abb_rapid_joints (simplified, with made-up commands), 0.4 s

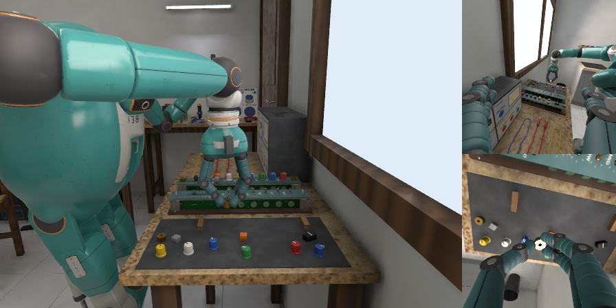R joints 57 71 -53 113 -100 87 -142, 408 -289 89, 2 -1 -100, 97 25 1, 8, tips 0 -14 145, 12 11 147, -12 11 147. L joints 19 38 37 111 -60 91 -128, 368 293 339, 29 -96 -7, -96 -29 4, 126, tips 0 75 145, 12 -74 147, -12 -74 147. Torso joints 486. Base. Camera 425 -809 314, -1 97 -25, 100 1 -2
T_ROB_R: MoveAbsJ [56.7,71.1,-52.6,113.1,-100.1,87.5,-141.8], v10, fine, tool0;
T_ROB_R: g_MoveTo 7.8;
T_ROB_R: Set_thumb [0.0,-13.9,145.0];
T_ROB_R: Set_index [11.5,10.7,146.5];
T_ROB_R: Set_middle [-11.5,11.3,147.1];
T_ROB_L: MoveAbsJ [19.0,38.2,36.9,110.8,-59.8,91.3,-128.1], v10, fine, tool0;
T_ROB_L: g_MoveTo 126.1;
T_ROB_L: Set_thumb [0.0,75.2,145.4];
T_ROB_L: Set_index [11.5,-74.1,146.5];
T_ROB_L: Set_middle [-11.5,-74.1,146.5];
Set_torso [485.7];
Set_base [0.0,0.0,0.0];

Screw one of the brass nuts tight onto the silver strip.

T_ROB_R: MoveAbsJ [58.4,66.9,-56.2,128.9,-102.5,90.3,-153.9], v300, fine, tool0;
T_ROB_R: g_MoveTo 0.0;
T_ROB_R: Set_thumb [0.0,-7.2,142.8];
T_ROB_R: Set_index [11.5,5.9,144.7];
T_ROB_R: Set_middle [-11.5,5.2,145.0];
T_ROB_L: MoveAbsJ [19.0,38.2,36.9,110.9,-59.8,91.3,-128.1], v10, fine, tool0;
